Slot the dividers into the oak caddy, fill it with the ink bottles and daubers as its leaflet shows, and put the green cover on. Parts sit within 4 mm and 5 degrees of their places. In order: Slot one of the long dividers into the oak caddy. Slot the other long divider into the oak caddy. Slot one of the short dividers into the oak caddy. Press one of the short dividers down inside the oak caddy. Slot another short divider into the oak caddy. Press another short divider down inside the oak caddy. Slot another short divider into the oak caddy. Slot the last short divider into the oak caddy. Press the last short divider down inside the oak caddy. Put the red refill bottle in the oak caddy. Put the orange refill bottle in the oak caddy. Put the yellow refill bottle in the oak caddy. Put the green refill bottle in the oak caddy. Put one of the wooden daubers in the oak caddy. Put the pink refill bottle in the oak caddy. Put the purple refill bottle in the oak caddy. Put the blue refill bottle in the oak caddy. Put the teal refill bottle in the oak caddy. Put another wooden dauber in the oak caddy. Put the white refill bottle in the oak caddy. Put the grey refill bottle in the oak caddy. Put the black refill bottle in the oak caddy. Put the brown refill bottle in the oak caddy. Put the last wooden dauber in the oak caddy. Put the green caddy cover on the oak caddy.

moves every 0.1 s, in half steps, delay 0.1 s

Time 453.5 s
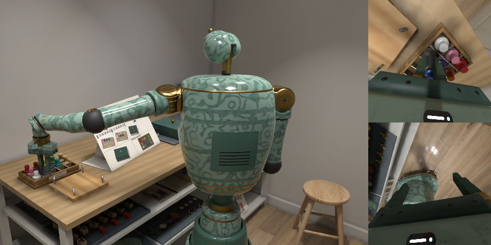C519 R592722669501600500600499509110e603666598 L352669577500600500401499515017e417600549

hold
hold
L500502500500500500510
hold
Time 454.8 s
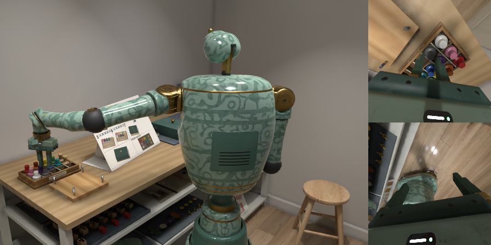C519 R592722669501600500600499509110e603666598 L354660578498600500401499516036e420596544

L574426521492506501500e528462458
L583432526493506499500e525462464
L588436530494508498500e523458470
L592442531494510498500e519454477
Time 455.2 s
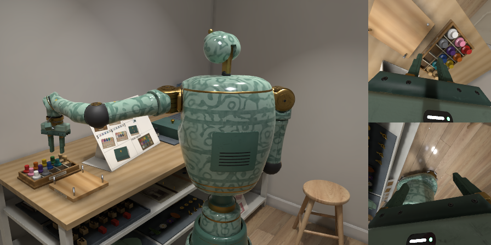C519 R592722669501600500600499509110e603666598 L370644583497600495402498521036e425587535

L594450535494510498500e517456483
L594454541497510497500e513456490
L596464548501512496500e510466495
L597476553504512495500e503478500
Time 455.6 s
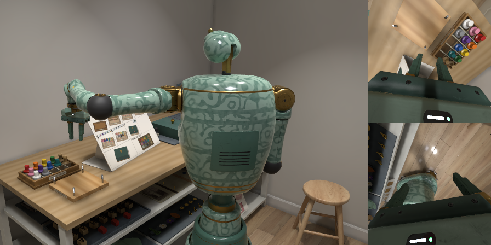C519 R592722669501600500600499509110e603666598 L389634591496600492404499528036e428579533

L593490563508514494500e492492509
L590502574512514492500e483502517
L583512581514514493500e473512529
L576520586514514493500e463518540
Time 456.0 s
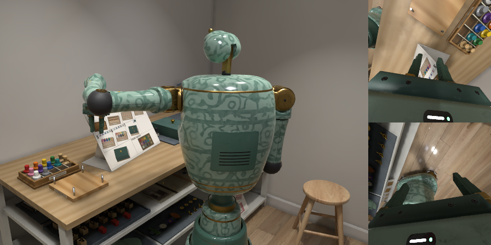C519 R592722669501600500600499509110e603666598 L409632605499600499407499537036e425579536

L570522591512514492500e454518558
L566520595512514492500e450518571
L562518597511512493500e451514582
L560518599508512496500e451518598
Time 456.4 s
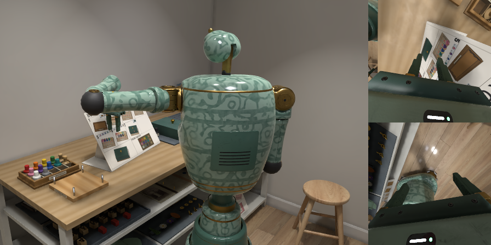C519 R592722669501600500600499509110e603666598 L421636622503600506411500546036e418581546

L559514597505512497500
L558512599505510497500
L559512597503508497500
L560510596500508500500
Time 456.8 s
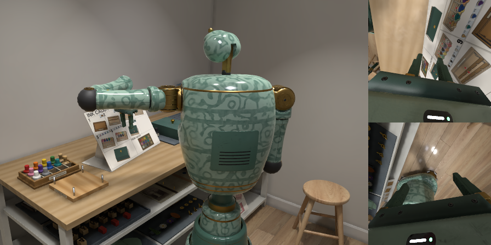C519 R592722669501600500600499509110e603665598 L435640645506599509415500553036e407585575

L563508596499508502500
L564508594499508502500
L566506593497508503500
L565504590496506505500
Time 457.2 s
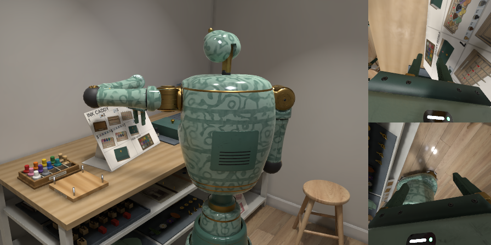C519 R592722669501600500600499509110e603665598 L448642665505600507419501558036e408590603

L567504591495506506500
L567506591494506508500
L560508593491506508500
L550510595489504509500
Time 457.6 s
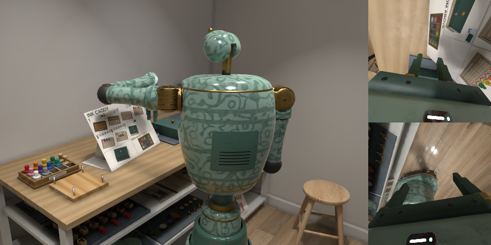C519 R592722669501600500600499509110e603665598 L461643682502600502421500562036e416592624

L531518597487502512500
L511526598487502515500
L487540586488500514500
L470548569490500512500
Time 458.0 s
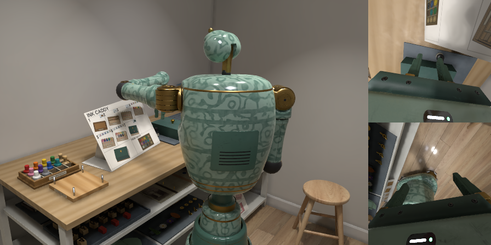C519 R592722669501600500600499509110e603665598 L467648705492599490423501563036e438594649

L468554544494500508500
L478552523498500506500
L489540509
L497526503
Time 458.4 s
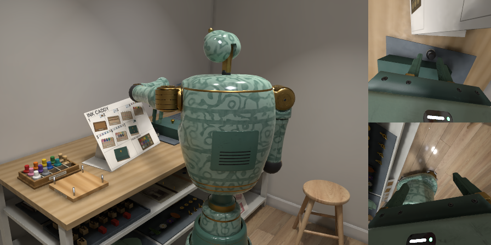C519 R592722669501600500600499509110e603665598 L462659713488598484422501563036e446600653

L499512502
hold
hold
hold
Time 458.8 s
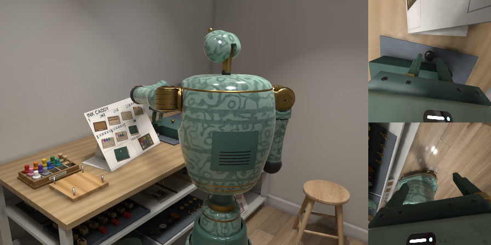C519 R592722669501600500600499509110e603665598 L462662713487598485422500563036e446601653

L499508502
L499518504
L499530504
L499536504
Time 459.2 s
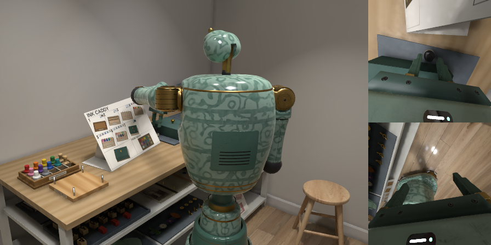C519 R592722669501600500600499509110e603665598 L461666714487598485422500563036e448603654

L499530502
L500520500
hold
hold
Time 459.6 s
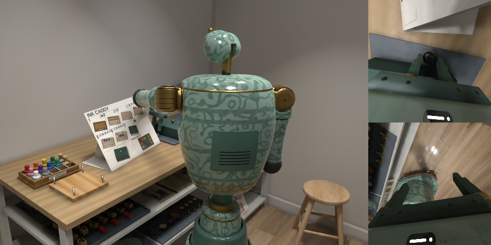C519 R592722669501600500600499509110e603665598 L461671714487598485422500563036e449605654

hold
L500500500500500500464
hold
hold
hold
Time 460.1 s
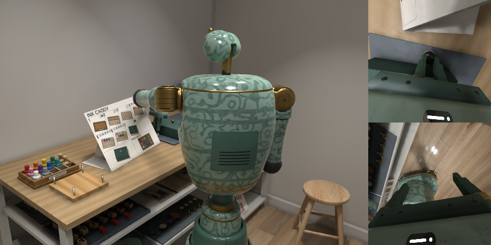C519 R592722669501600500600499509110e603665598 L461671714487598485422500563017e449605654

L500496497
L500488497
L501474498
L505450497501498498500
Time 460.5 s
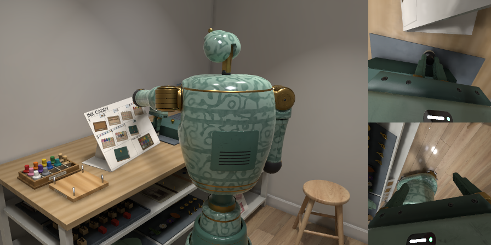C519 R592722669501600500600499509110e603665598 L461668714487598485422500563017e448604654

L511430491503498497500
L523416473507496495500e453452481
L535414453511494491500
L531424432513490488500
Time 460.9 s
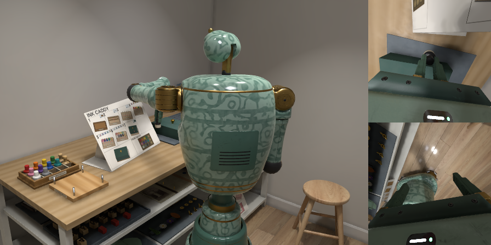C519 R592722669501600500600499509110e603666598 L466652709491599491421498561017e439595650

L520436415512488486500
L496454402510490488500
L475468400509492489500
L455478401506492492500
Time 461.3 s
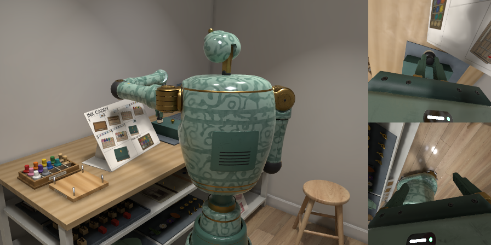C519 R592722669501600500600499509110e603666598 L466641690499600501416499555017e422590633

L444482402504492495500
L438486406503492497500
L436490406501492498500
L433492406498492499500
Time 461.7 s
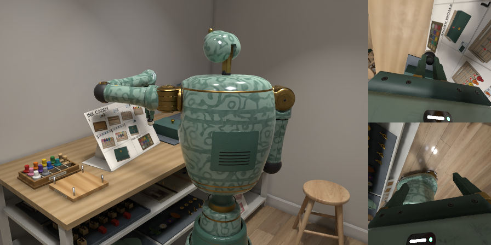C519 R592722669501600500600499509110e603666598 L453638670501600504413499550017e410588609

L432492408498494499500
L434492407497494500500
L437492404497492500500
L438492403496492502500
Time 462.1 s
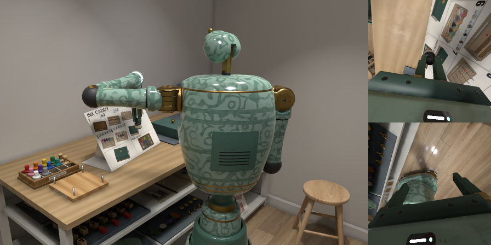C519 R592722669501600500600499509110e603666598 L439637650502600504411500545017e406586583

L440490401496492502500
L441490400493490502500e526492386
L442488398493490502500e535498391
L444488400492490504500e541496399
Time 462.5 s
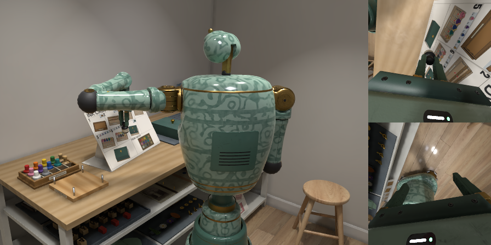C519 R592722669501600500600499509110e603666598 L426634629500600501408500539017e412585558

L444488400492490504500e548492404
L442486398492486504500e553494413
L440486401490484502500e551496425
L430490406489482504500e545496441
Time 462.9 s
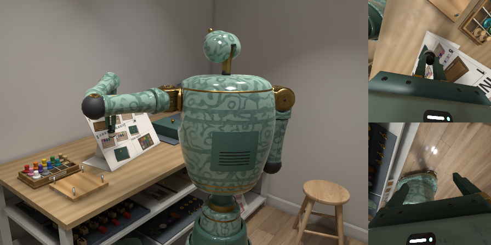C519 R592722669501600500600499509110e603666598 L416632611499600497405500531017e420584543

L421494417490480502500e534496460
L408502432490476502500e517500480
L401512447492474504500e499506502
L395520460492476504500e483512520
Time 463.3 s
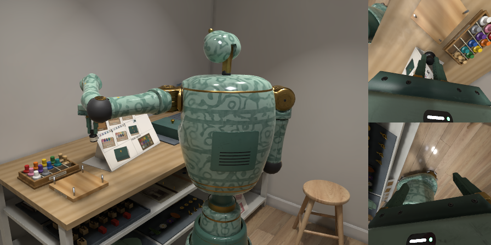C519 R592722669501600500600499509110e603666598 L398632594499599490401501516017e427584534

L392526469493478502500e474516530
L393532475493480502500e468520541
L396538477492480504500e467524545
L403544478492482504500
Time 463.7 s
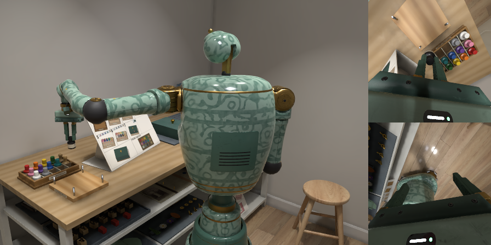C519 R592722669501600500600499509110e603666598 L373639588502599484400501498017e420589542

L415548483495486503500
L438550487496490505500
L461548490497494503500
L480536496
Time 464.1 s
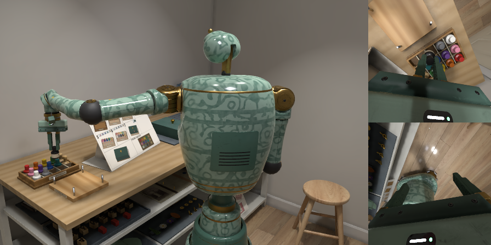C519 R592722669501600500600499509110e603666598 L359650585503598481401501490017e415592551

L493524499
L498512499
hold
hold
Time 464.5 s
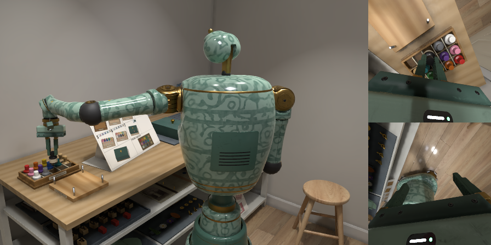C519 R592722669501600500600499509110e603666598 L358653584502598481401500490017e415593552

hold
L500508500499500502500e500510500
L498520499
L500534500
L500542500
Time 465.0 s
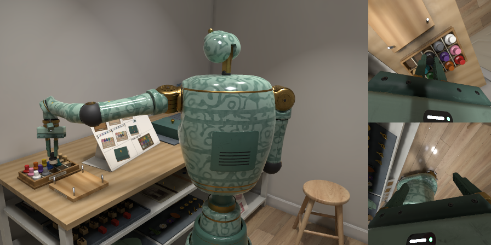C519 R592722669501600500600499509110e603666598 L358656584502598480401499489017e415595552

L500538500502500501500
L500532500
L501528498
L501528498e499512504
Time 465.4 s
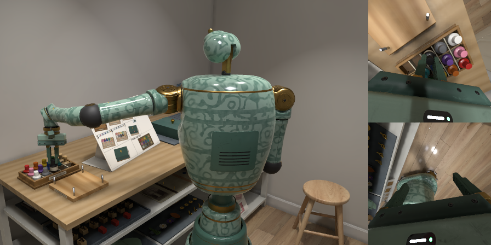C519 R592722669501600500600499509110e603666598 L358665584501598481401499489017e414597553

L500524500e499510504
L502516501e502508501
L500508500
L500502500
